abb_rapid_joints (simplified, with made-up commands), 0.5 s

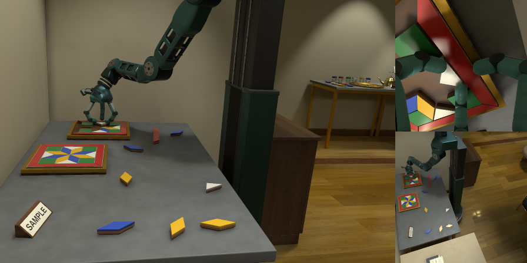R joints 58 30 61 40 -87 96, 388 -367 20, 0 0 -100, -91 -42 0, 38, tips 0 -30 136, 23 13 135, -23 13 135. Torso joints 722. Base. Camera 420 1167 419, -28 -92 -27, -96 27 7
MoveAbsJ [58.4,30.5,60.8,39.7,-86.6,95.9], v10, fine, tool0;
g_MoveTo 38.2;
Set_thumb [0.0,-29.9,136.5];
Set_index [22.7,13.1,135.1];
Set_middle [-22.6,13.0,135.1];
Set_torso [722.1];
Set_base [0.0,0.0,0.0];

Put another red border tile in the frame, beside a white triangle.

MoveAbsJ [58.4,30.1,63.9,39.6,-88.7,97.7], v30, fine, tool0;
g_MoveTo 47.4;
Set_thumb [0.0,-32.9,136.7];
Set_index [27.8,15.7,136.7];
Set_middle [-27.7,16.0,136.3];
